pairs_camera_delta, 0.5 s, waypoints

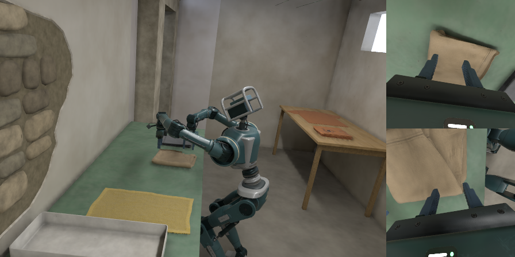R -33 133 1962, -13 94 32, 99 13 1, 53. L -231 115 1963, -10 94 31, 6 -31 95, 55. Base. Camera 866, 10 -95 -31

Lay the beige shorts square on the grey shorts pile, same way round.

R: position x=-3 y=+18 z=-26 rotation rx=+0.6 ry=+33.0 rz=+11.6 grip=+3 | L: position x=-1 y=+17 z=-25 rotation rx=+4.9 ry=+0.6 rz=-0.3 | base forward=+0 left=+0 turn_left=+0.0
